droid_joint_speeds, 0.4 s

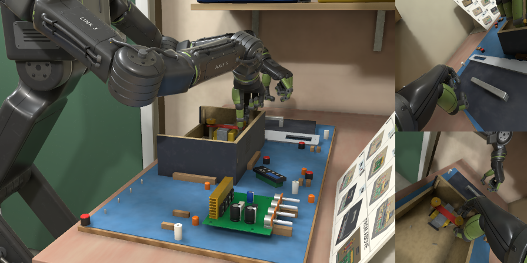R joints 56 23 -64 86 78 -66 -35, 476 0 90, -1 0 -100, 9 100 0, 33, tips 14 23 124, 23 71 126, 6 72 126, -9 40 63, -22 40 57. L joints 34 37 -26 82 66 -59 -29, 582 240 86, 13 -12 -98, -75 63 -17, 11, tips 18 -28 106, 18 -66 108, 6 -43 74, -10 -40 66, -22 -39 60. Torso joints 443. Base. Camera 500 -1087 390, -12 95 -29, 99 12 -1

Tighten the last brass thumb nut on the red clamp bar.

[0.29, -0.48, -0.06, -0.97, 0.62, -0.88, -1.88, 0.87, 0.001, 0.016, 0.000, 0.000, -0.024, 0.000, 0.000, -0.020, 0.000, -0.001, 0.001, 0.005, 0.001, -0.001, 0.003, 0.00, 0.00, 0.00, 0.01, 0.00, 0.00, 0.01, 0.88, 0.000, 0.000, 0.000, 0.000, 0.000, 0.000, 0.000, 0.000, 0.000, 0.000, 0.000, 0.000, 0.000, 0.000, 0.000, 0.000, 0.000, 0.000, 0.000]
